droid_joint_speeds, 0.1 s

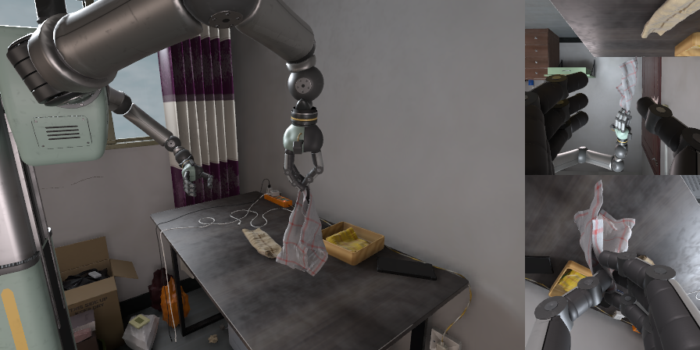R joints 112 55 -113 102 -73 15 -5, 542 -295 1068, 6 17 -98, -79 61 6, 0, tips 0 -10 145, 23 -3 145, 0 7 149, -23 -3 145. L joints 78 76 -121 100 -12 48 -55, 427 256 940, 8 -90 -42, 100 5 7, 49, tips 0 34 145, 23 -33 146, 0 -33 146, -23 -33 147. Torso joints 816. Base. Camera 151 -872 1255, 43 87 -23, 89 -45 -4

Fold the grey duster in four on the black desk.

[0.05, -0.05, 0.09, 0.17, 0.00, 0.09, -0.42, 1.00, 0.000, 0.000, 0.000, 0.000, 0.000, 0.000, 0.000, 0.000, 0.000, 0.000, 0.000, 0.000, -0.16, -0.13, 0.07, -0.14, 0.23, 0.20, 0.15, 0.56, 0.000, 0.010, 0.000, 0.000, 0.000, 0.000, 0.000, 0.000, 0.000, 0.000, 0.000, 0.000, 0.001, 0.000, 0.000, 0.00]
